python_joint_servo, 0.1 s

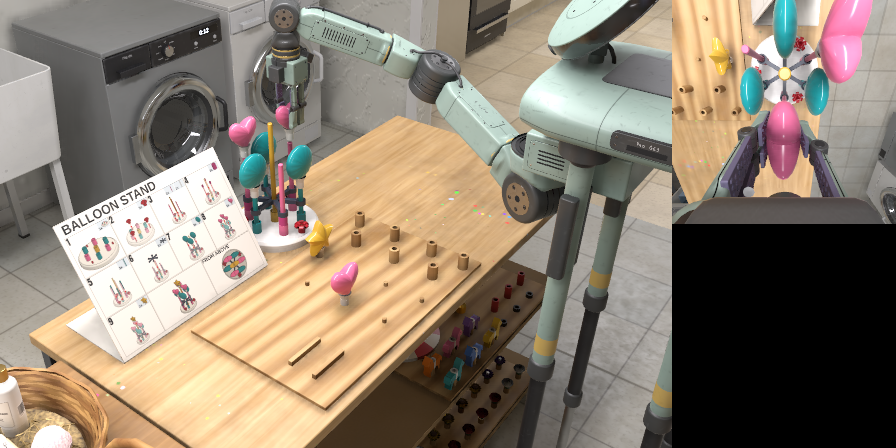R joints 22 113 -80 56 104 -111 -52, 828 88 285, 0 0 -100, 100 0 0, 34. Torso joints 612. Base. Camera -307 1350 1068, 52 -66 -54, -79 -62 -1
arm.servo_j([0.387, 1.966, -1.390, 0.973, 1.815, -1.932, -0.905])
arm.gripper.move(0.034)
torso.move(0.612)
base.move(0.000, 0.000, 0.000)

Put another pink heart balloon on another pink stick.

arm.servo_j([0.393, 1.957, -1.390, 0.987, 1.811, -1.925, -0.900])
arm.gripper.move(0.000)
